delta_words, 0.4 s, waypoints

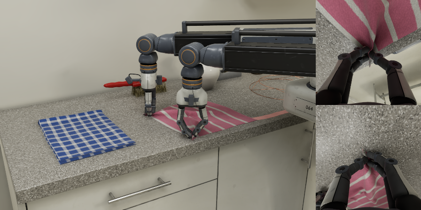R -41 462 1196, -1 100 0, 6 0 100, 0, tips 0 -9 146, 12 4 148, -12 4 147. L 92 462 1008, -1 100 0, 99 1 -15, 0, tips 0 10 146, 12 -5 147, -12 -4 147. Camera 1390, -1 35 94, 100 3 0

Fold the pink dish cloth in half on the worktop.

R down 1 near 1 tipaway 0t500510496i500492496m500495497 L left 1 down 1 cw 1t500489496i500507497m500506497
